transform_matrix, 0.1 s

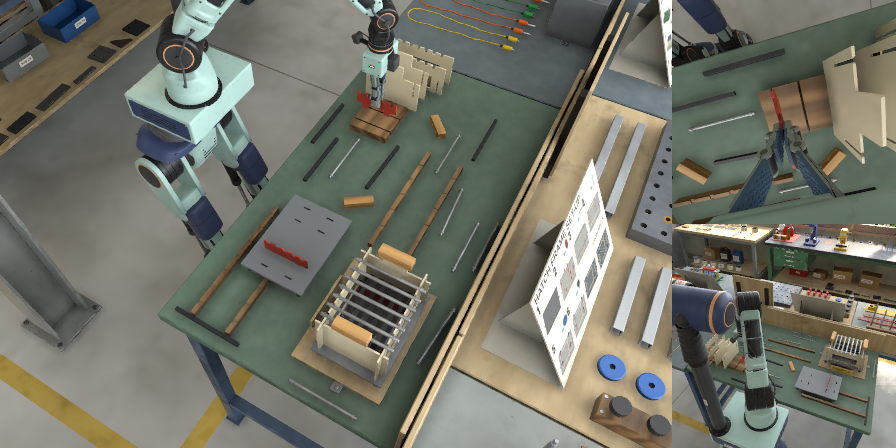R 420 304 116, 1 1 -100, -1 100 1, 3. Base. Camera 928 -806 1231, -29 50 -82, 87 50 0
matrix: -1.000 -0.006 0.006 0.420 -0.006 1.000 0.012 0.304 -0.006 0.012 -1.000 0.116; gripper: 0.003
base: 0.000 0.000 0.000

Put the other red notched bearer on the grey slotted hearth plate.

matrix: -1.000 -0.004 -0.003 0.425 -0.004 1.000 0.010 0.251 0.003 0.010 -1.000 0.117; gripper: 0.000
